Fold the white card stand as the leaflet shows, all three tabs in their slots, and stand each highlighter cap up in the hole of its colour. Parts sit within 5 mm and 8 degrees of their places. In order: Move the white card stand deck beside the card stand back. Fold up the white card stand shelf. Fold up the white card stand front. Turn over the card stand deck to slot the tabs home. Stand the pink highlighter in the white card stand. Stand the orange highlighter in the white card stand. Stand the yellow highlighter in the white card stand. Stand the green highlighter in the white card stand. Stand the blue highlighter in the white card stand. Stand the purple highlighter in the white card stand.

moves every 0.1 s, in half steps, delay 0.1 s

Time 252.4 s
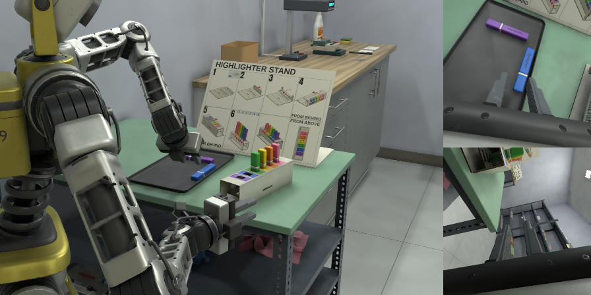C520 R518634521568500573500400500022e475617410 L481637599522571567595499469034e441558614

L516536513e498540504
L507530513e495532504
L502522510e495520504
L487512509e483518511
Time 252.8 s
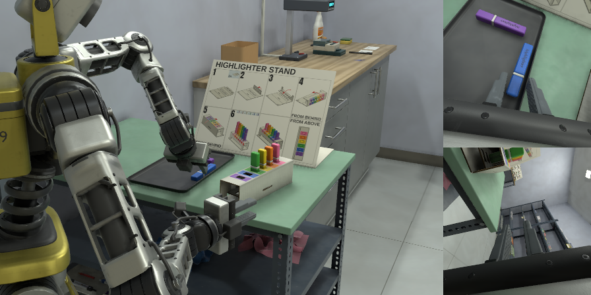C520 R518634521568500573500400500022e475617410 L484644601522571567595500469034e441564615

L475504510e469520520
L478502507e477514515
L492504503
L500508500
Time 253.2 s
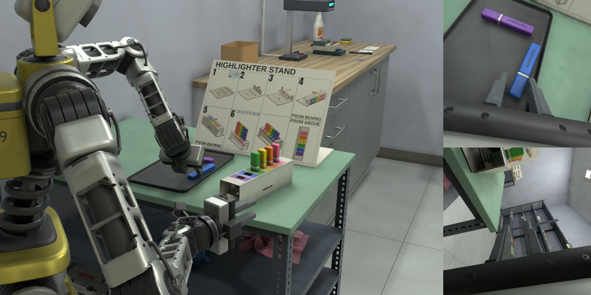C520 R518634521568500573500400500022e475617410 L480646603523571567595499469034e436567617

L500510500
L500508500
hold
hold
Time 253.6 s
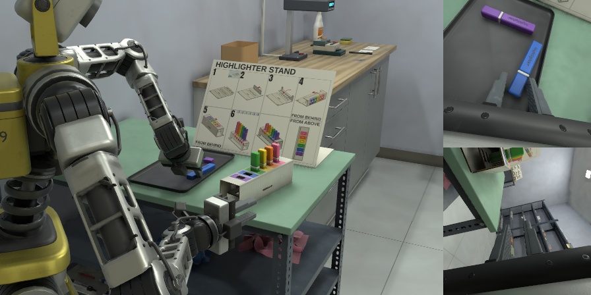C520 R518634521568500573500400500022e475617410 L480647603522571567595500469034e437568617

L500500500500500500466
hold
hold
hold
